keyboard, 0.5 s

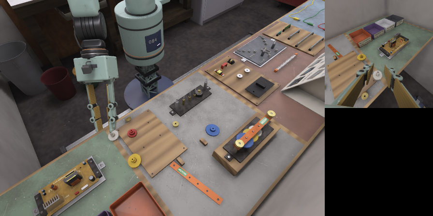R -235 561 361, 4 77 -64, -98 15 12, 43. Camera 648, -3 79 61, 100 4 0

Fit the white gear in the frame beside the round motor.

> f4 s1 k1 q1
